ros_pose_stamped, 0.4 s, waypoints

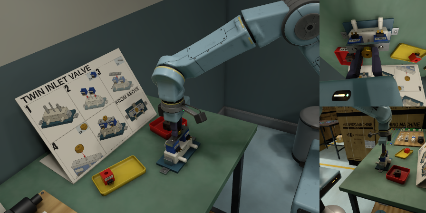R 525 282 104, 0 0 -100, -14 99 0, 24. Base. Camera 160 803 603, 53 -66 -53, -82 -57 -11
pose: {position: {x: 0.5252, y: 0.2820, z: 0.1042}, orientation: {x: -0.070, y: 0.998, z: 0.001, w: 0.001}}
gripper: {position: 0.0240}
base: {forward: 0.0000, left: 0.0000, turn_left: 0.000}

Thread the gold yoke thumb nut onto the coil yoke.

pose: {position: {x: 0.5376, y: 0.2771, z: 0.1022}, orientation: {x: 0.401, y: 0.916, z: 0.000, w: 0.001}}
gripper: {position: 0.0144}
